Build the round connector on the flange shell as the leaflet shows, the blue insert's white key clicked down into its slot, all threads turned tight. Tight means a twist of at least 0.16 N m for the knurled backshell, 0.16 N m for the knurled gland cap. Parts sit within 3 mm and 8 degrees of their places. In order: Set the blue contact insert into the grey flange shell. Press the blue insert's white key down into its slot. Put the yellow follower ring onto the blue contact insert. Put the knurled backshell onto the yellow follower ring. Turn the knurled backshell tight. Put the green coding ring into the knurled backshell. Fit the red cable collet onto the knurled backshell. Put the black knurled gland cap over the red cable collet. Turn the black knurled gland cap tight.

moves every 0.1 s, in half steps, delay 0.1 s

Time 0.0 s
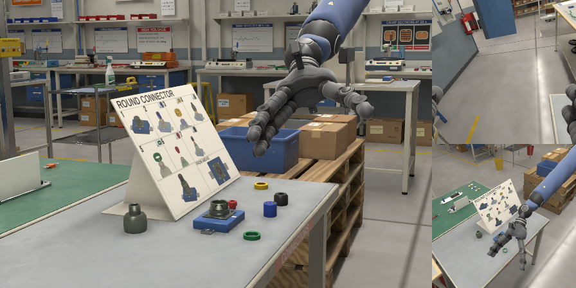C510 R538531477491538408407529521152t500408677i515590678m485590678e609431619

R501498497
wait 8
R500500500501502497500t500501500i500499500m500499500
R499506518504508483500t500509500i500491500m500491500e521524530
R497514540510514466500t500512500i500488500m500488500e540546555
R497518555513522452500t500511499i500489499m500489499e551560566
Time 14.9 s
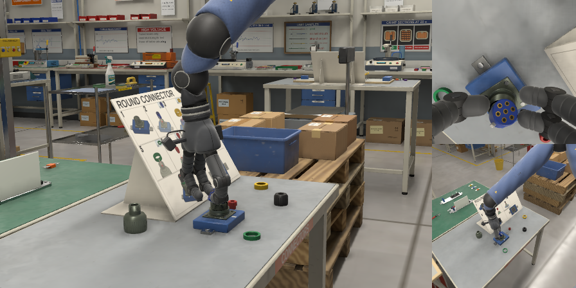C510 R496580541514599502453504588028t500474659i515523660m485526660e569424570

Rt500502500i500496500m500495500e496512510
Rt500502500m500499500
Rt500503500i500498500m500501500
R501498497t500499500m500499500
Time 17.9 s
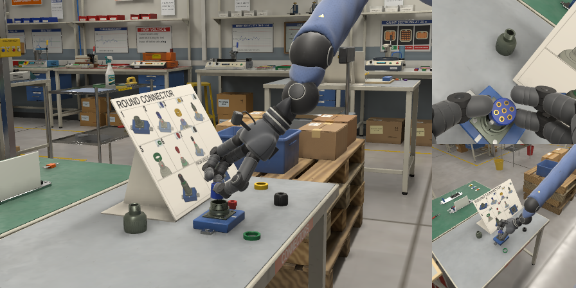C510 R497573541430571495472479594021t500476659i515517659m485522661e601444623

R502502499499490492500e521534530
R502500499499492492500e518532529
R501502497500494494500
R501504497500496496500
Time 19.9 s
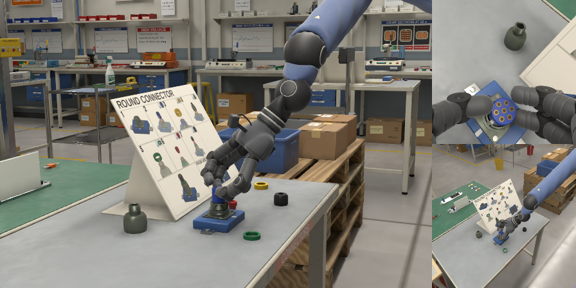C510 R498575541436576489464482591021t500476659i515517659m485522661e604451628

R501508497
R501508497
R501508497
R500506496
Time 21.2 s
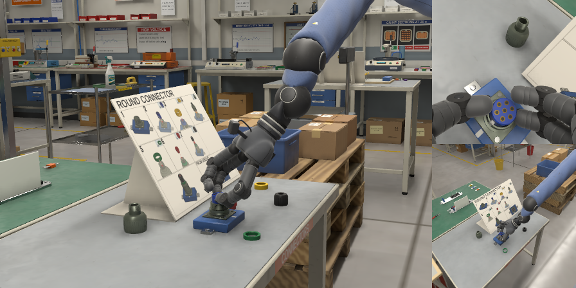C510 R498578541436576489464482591023t500475659i515518659m485524661e603453628

R501494497t500496500i500508500m500504499
R499490498501500497500i500507501m500502500
R499484498501500493500t500499500m500501500
R499480498502502484500i500503500
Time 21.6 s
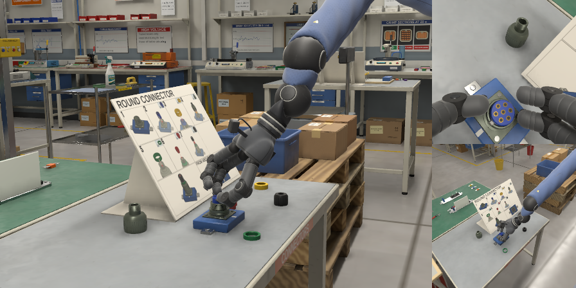C510 R498577541437577489463482591033t500471659i515525660m485527660e603450627

R498480501503504471500
R494484507506504456500i500501500e461438436
R493488514508504447500
R495494519509504442500
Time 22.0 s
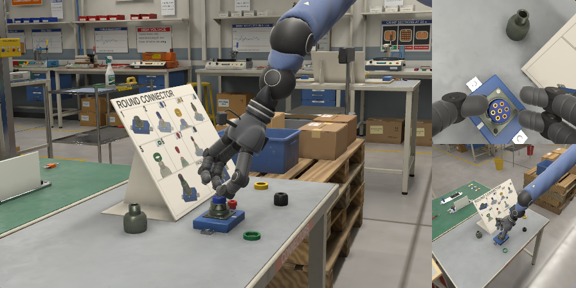C510 R497574543456590493462489592034t500471659i515527660m485528660e596439615

R497500523508506440500
R496502521507506449500
R497504514506504463500
R499506507505502476500
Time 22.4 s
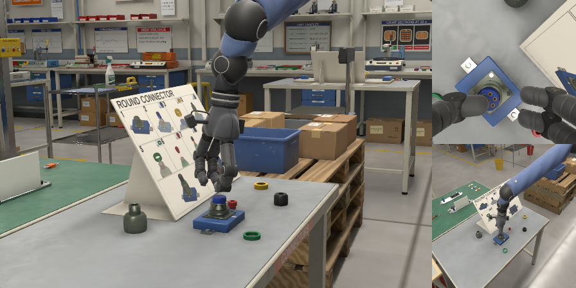C510 R497575548492600498463499593034t500471659i515527660m485528660e583436602

R501512502504500488500
R502516499
R501518497
R500514496
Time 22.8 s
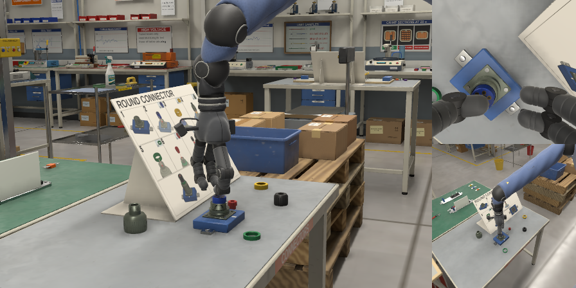C510 R497578549500600500463500593034t500471659i515527660m485528660e579437599

R501514497
R499518498
R500518500
R500516500t500498504
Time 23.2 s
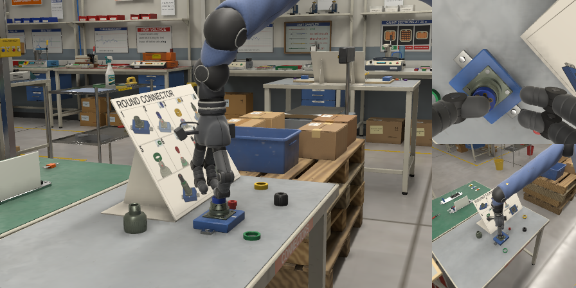C510 R497579548501600499463501593032t500472655i515527660m485528660e579439600

Rt500498505
Rt500498506
hold
Rt500497507
R501504502t500491507i500505500m500504500
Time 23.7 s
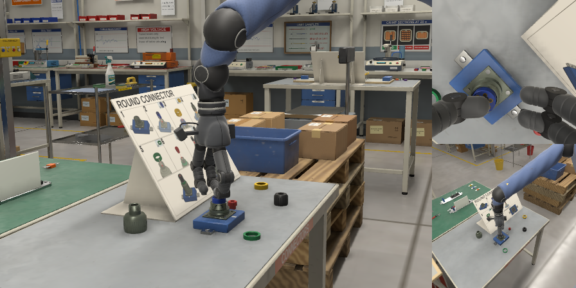C510 R497579548501600498463502593032t500473656i515527660m485528660e579439600

R502480504t500490508
R512470523503502501500t500490506e524476505
R530470557503506501500t500494502
R545482588503510501500t500501497
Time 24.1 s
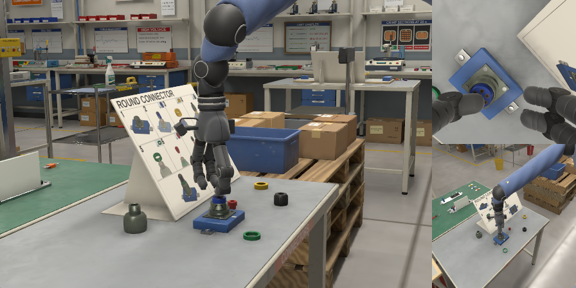C510 R499575553501600499464501593046t500463663i515532660m485531661e585435603

R549496603501512502500t500504496
R549508608500514500500
R546510607502516499500t500502498e560512555
R546512602502516499500e557512550
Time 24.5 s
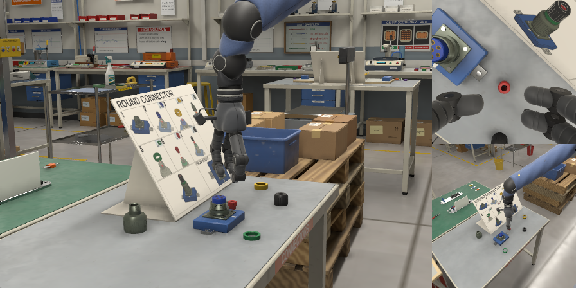C510 R509575575500600499473501596043t500466660i515532660m485531661e600436616

R548514601502516499500e557516550
R548518601502516499500e560538562
R546522600502514499500e564572577
R541524589500510500500e563592580
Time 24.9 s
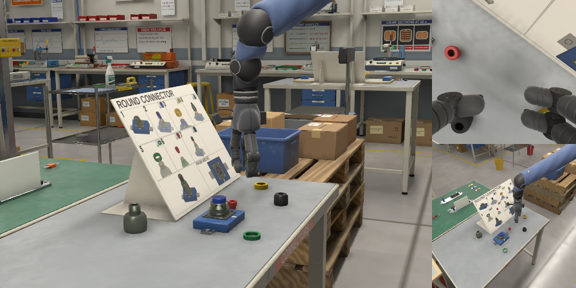C510 R519579598500600500485500599043t500466659i515532660m485531661e614444630

R536524576502508499500e553586567
R527522556502506499500e534556540
R518524534
R509518518
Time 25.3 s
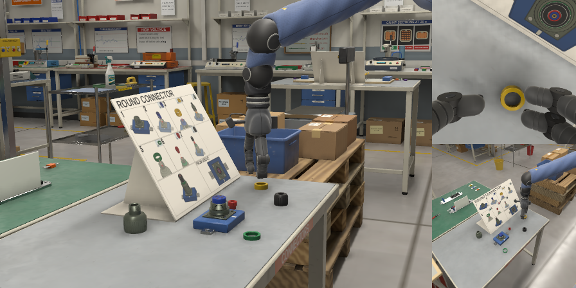C510 R526586614500600499490501600043t500466659i515532660m485531661e623456640

hold
R502498499
hold
hold
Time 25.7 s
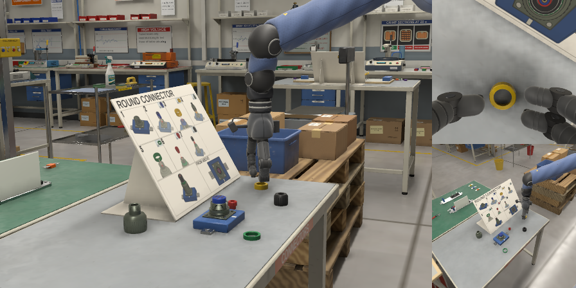C510 R527587615500600500490500600043t500466659i515532660m485531661e624457640

R500506494
R498516490
R499520492
R500518496
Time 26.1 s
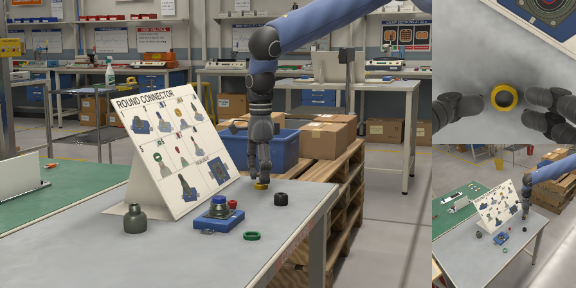C510 R526590614500600500490500600043t500466659i515532660m485531661e622458640

R501516497
R501510497
R501504497
hold
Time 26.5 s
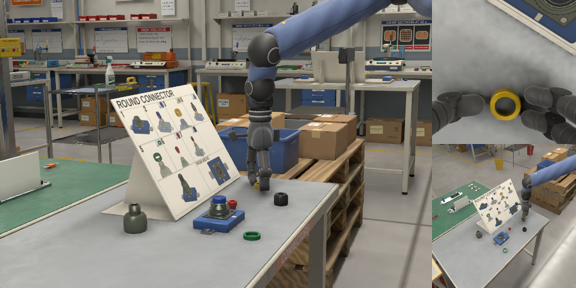C510 R526593614500600500490500600043t500466659i515532660m485531660e622460641

Rm500501500
hold
Rt500505500i500496500m500496500
Rt500506500i500495500m500495500
Rm500495500
Rt500504500i500495500m500495500
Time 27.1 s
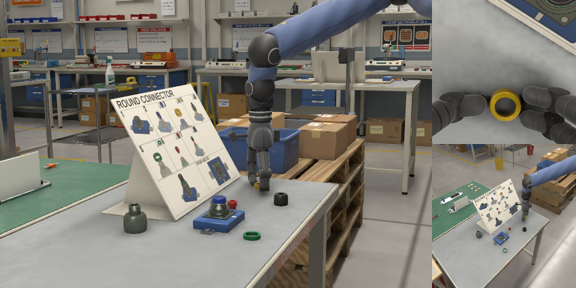C510 R526593614500600500490500600034t500471659i515528660m485527660e622460641

Ri500495500m500495500
Rt500502500m500495500
Rt500497499i500495500m500501500
Rt500499499i500500501m500499500
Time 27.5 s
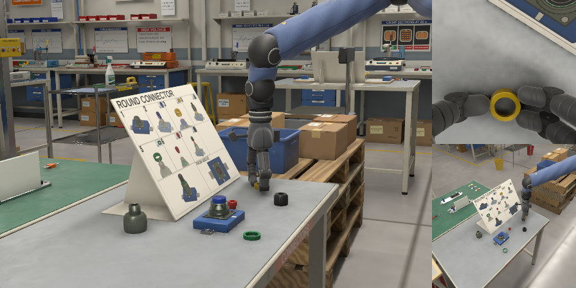C510 R526593614500600500490500600029t500472659i515524660m485525660e622460641

Rt500502498i500500499m500498499
hold
R501494497t500503500i500499500
R500480494i500499500
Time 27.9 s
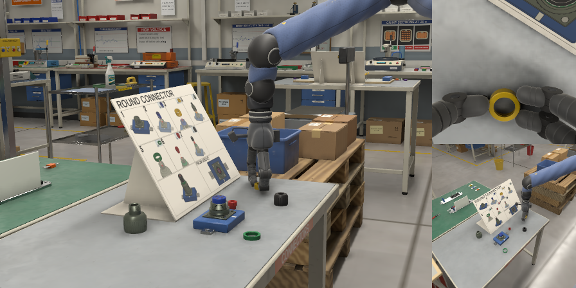C510 R526593614500600500490500600029t500472658i515524659m485524660e622460641

R497466488
R488460466500498500500
R480462441t500503499m500497499
R471464419502496499500i500498499e453478470
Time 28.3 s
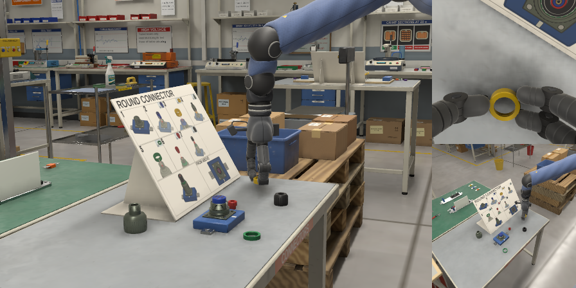C510 R525587609500600500489500599029t500472659i515524660m485524660e620456639

R466466406500494500500e444476463
R463468400499492498500
R464470398499492498500
R463472394500490500500
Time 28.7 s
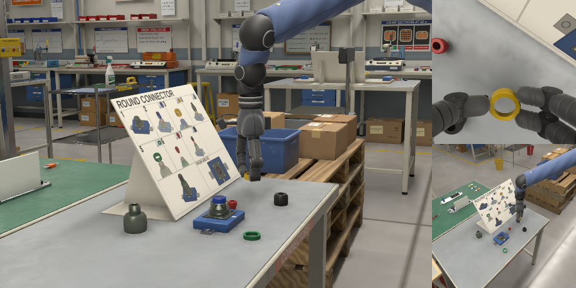C510 R516579587501600500484500599028t500473659i515523659m485524660e607451630

R463474394498490501500
R464476396498492501500
R464478396500492500500e435488447
R464482398500494500500e437488446
